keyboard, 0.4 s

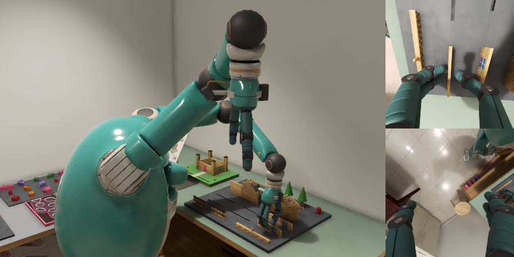R 100 264 748, 0 100 0, -1 0 100, 126, tips 0 -75 146, 12 74 147, -12 74 147. L 284 745 1290, -4 100 -3, 77 5 64, 20, tips 0 19 145, 12 -18 146, -12 -19 146. Base. Camera 789, 0 28 96, 100 0 0

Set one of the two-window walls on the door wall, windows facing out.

L> f4 x14 thumb 0 -6 0 index 0 6 0 middle 0 5 0
